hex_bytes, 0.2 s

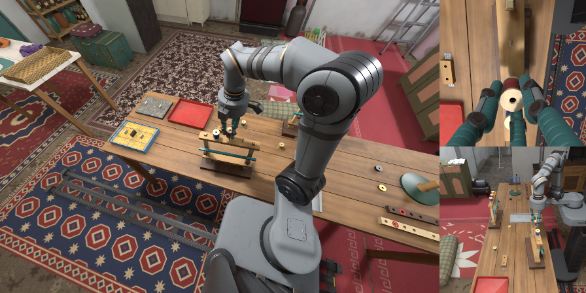R 43 519 383, 0 100 0, 47 0 -88, 28. Base. Camera 854, 0 86 52, 100 0 0

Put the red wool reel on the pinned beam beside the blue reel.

8028018857F9801803D9B800800800
